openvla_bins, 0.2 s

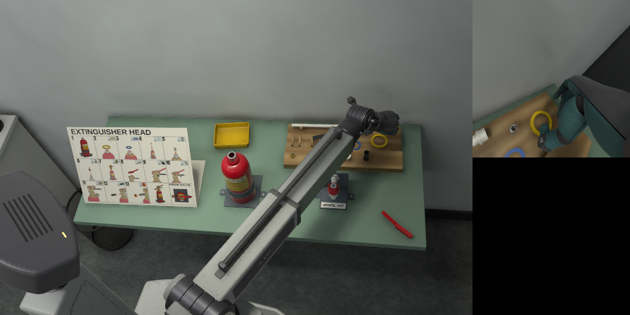R 492 -99 1755, 8 37 93, 94 -34 5, 34, tips 15 11 112, 15 84 112, 6 36 87, -9 31 78, -19 32 71. Base. Camera 1557, -15 -54 -83

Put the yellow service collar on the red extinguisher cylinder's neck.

133 137 146 114 133 126 94 128 128 128 128 128 128 128 128 128 128 128 128 128 128 128 128 128 128
